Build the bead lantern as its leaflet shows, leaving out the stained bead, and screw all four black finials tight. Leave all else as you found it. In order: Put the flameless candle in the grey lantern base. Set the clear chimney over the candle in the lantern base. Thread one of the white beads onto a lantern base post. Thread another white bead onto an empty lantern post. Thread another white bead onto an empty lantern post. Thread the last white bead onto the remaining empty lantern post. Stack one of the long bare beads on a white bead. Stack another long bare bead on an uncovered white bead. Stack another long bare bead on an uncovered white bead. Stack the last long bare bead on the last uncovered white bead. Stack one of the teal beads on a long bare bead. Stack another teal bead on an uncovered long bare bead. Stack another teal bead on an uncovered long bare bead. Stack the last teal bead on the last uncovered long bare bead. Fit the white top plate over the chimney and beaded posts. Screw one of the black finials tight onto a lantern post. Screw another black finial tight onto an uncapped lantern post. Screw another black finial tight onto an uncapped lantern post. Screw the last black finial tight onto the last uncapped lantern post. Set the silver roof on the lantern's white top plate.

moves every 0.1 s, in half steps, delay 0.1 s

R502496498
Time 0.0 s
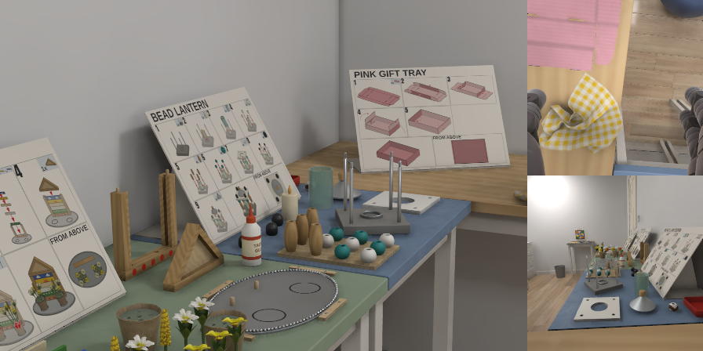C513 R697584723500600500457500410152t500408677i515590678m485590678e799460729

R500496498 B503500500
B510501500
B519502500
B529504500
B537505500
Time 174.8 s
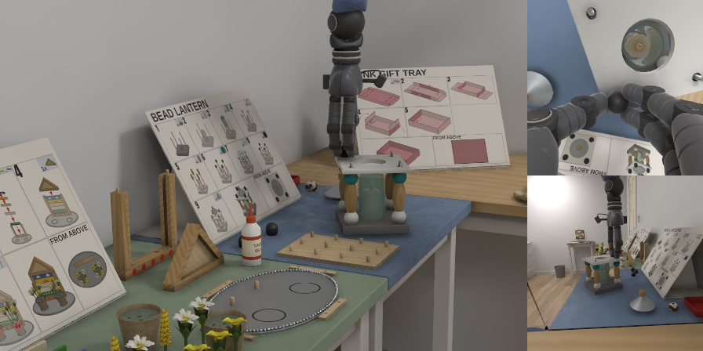C513 R540591719500600500452500412014t500481676i515517678m485517678e643472739

R502496494500598500500
R502496494500598500500
R502496494500598500500
R500496494500598500500
R500496494500598500500
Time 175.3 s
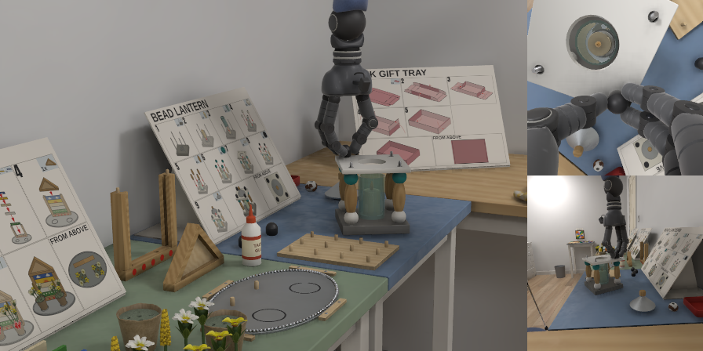C513 R541591719500600500403500475013t500481676i515516678m485517678e643477741

R498496494500598500500
R498496494500598500500
R498496496500588500500
R500496496500554500500
hold
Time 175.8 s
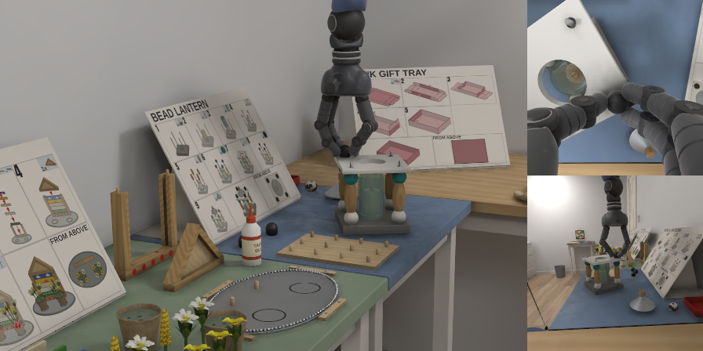C513 R540591718500600500422500562013t500481676i515516678m485517678e643481743

R500496498500502500500
hold
Rt500510496i500493497m500493497
Rt500503499i500498499m500498499
Rt500499500i500501500m500501500
Rt500498500i500502500m500502500
Rt500497500i500504500m500504500
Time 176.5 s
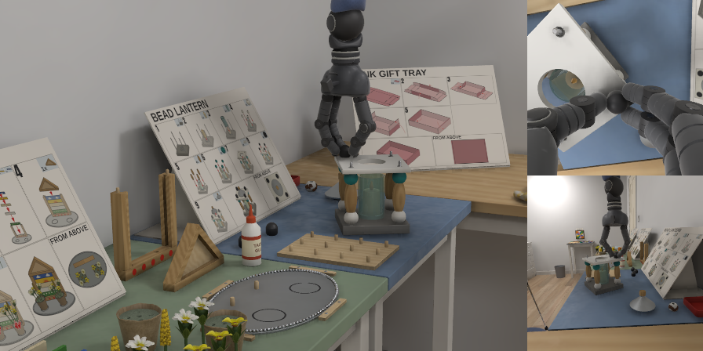C513 R540591718500600500424500565016t500479677i515517678m485518678e642481743

Rt500496500i500506500m500505500
Rt500488500i500513500m500513500
Rt500490500m500511500
Rm500508500
hold
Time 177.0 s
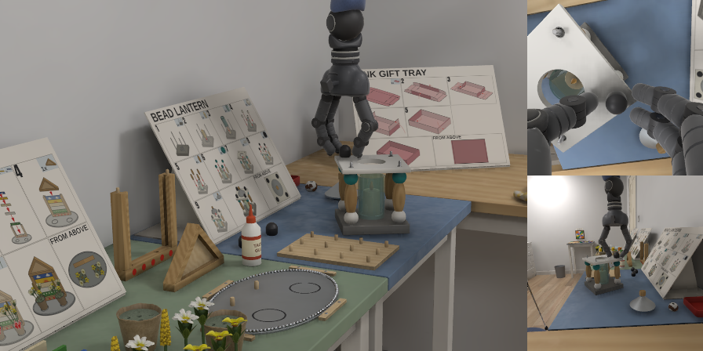C513 R540591718500600500424500565040t500468677i515530678m485530678e642481742

R502496496500492500500e500496500
R504494498500462500500e498464488
R504490500500430500500
R504488500500414502500
R504492500500408502500e500478492
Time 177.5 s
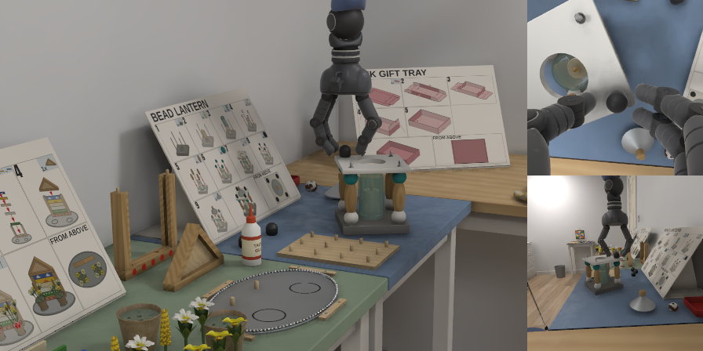C513 R540590718500600500406500535042t500467677i515531678m485532678e642474740

R504496502500404500500e496474490
R502496500500402500500
R502496500500402500500
R502496500500402500500
R502496500500404500500
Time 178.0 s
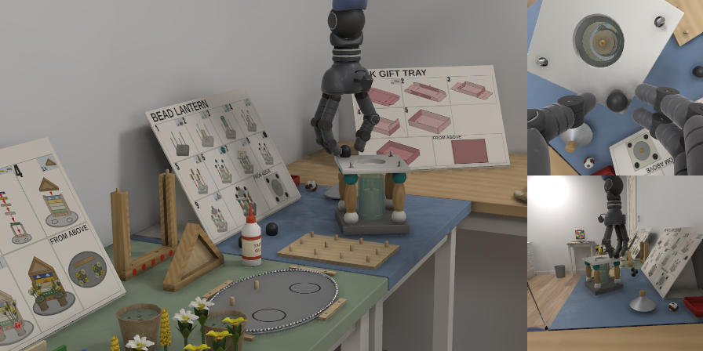C513 R540590719500600500414500449042t500467677i515531678m485532678e642468738

R502496500500404500500
R502496500500408500500
R500496500500412500500
R500498500500410500500e494494496
R500496500500404502500
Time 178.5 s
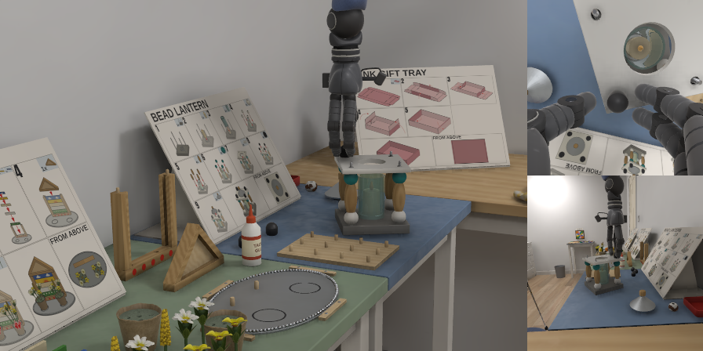C513 R540590720501600500491500400042t500467677i515531678m485532678e639460734

R500496498498400502500
R500494498500398500500
R500496498500398500500
R500496496500398500500
R500496498500398502500
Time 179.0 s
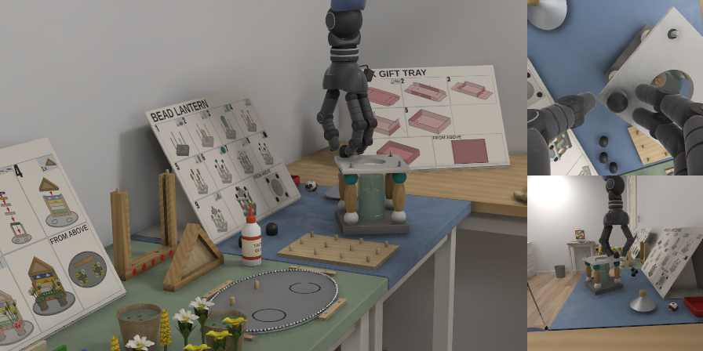C513 R539590720501600500568499427042t500467677i515531678m485532678e637454730

R500496496500398502500
R502496496500398502500
R502496496500398500500e478466472
R502496496500398500500
R500496494500398500500
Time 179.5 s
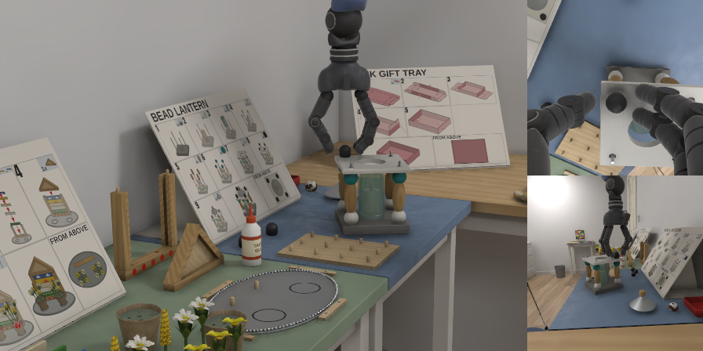C513 R539590719501600500599499512042t500467677i515531678m485532678e633444723

R502496496498400502500
R504496496498398502500
R504496496500398502500
R504496496500398500500
R504498496500398500500
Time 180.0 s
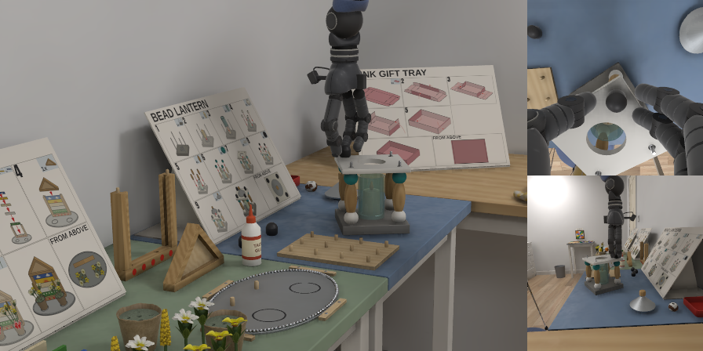C513 R539590718500600500549500587042t500467677i515531678m485532678e628435715

R504502496500398500500e470476468
R504504498500408502500
R502500498500444502500
hold
hold
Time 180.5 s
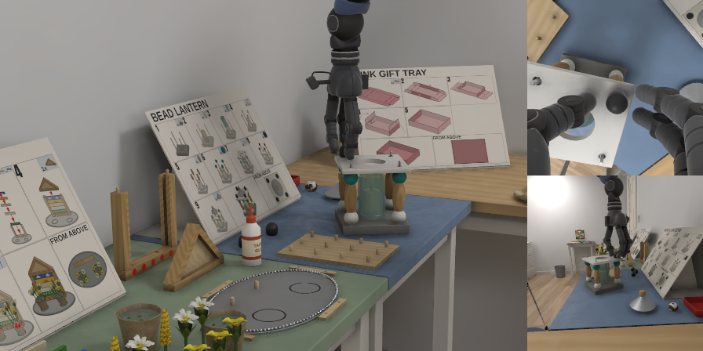C513 R539591718500600500479500598042t500467677i515531678m485532678e623428707

Rt500501500
R502496498500500500500t500505500i500496500m500495500
hold
Rt500505500i500496500
Rt500505500i500496500m500495500
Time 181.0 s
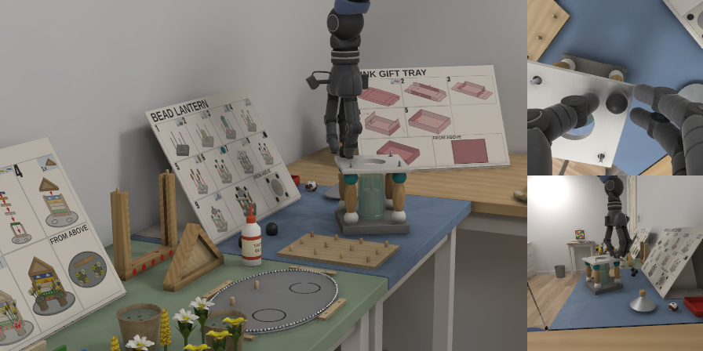C513 R539591718500600500479500598034t500472677i515528678m485528678e623428707

Rt500505500i500496500m500495500
Rt500505500i500496500
Rt500505500i500496500m500495500
Rt500505500i500496500m500495500
Rt500505500i500496500
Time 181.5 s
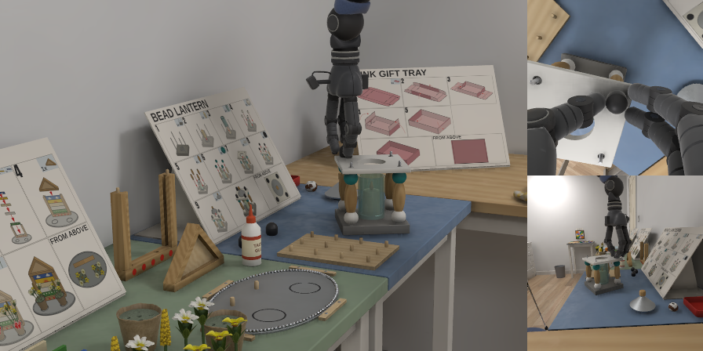C513 R539591718500600500479500598022t500478677i515523678m485522678e623428707

Rt500499500i500496500m500495500
Rt500499499i500496500m500495500
Ri500496500m500501500
R502498498i500496501m500501500
Ri500496500
Rt500503499i500499499m500496499
Rt500507498i500496498m500492498
Rm500493498
hold
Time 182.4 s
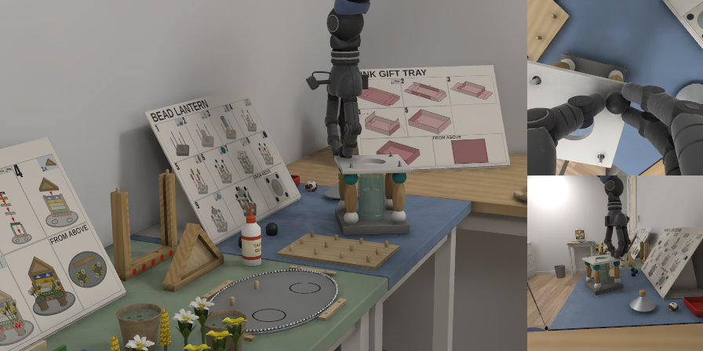C513 R539592718500600500479500598016t500479676i515517678m485517678e623429707

R502496498500528500500t500507498i500495498m500494498
R500496498500570500500t500509497i500493497m500492497
R500496500500596500500
R500496500500602500500t500510496i500492497m500491497
R500496500500602500500t500512496i500492497m500490497
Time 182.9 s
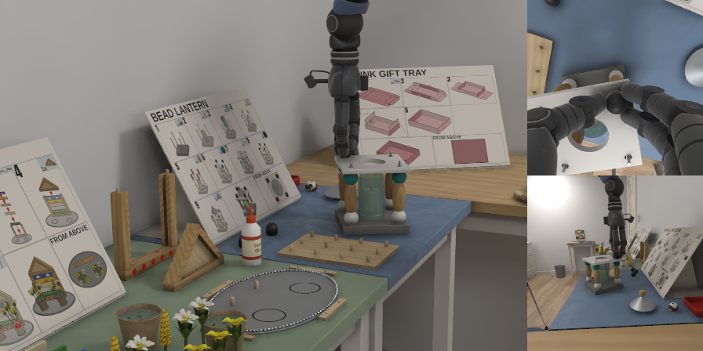C513 R539592718500600500539500592014t500480676i515516677m485517678e627434713

R500496500500602500500t500512495i500491497m500489496
R500496500500602500500t500513495e510536530
R500496500502602500500m500488496
R500496500502600498500
R502496502500600500500
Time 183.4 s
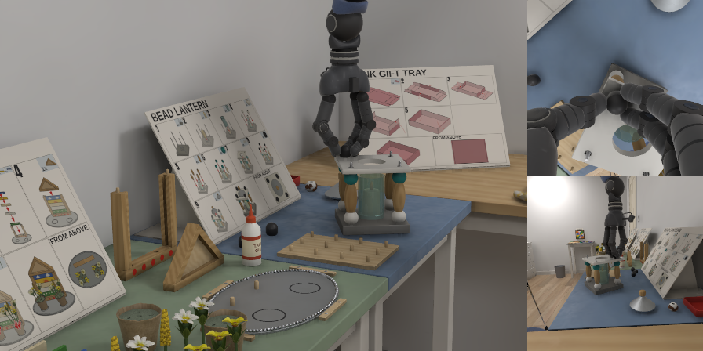C513 R539592719500600500597500523014t500480676i515515677m485517678e632443721

R502496502500602500500
R502496502500602500500
R502496500502602500500
R504496500502602500500
R504496500500600498500
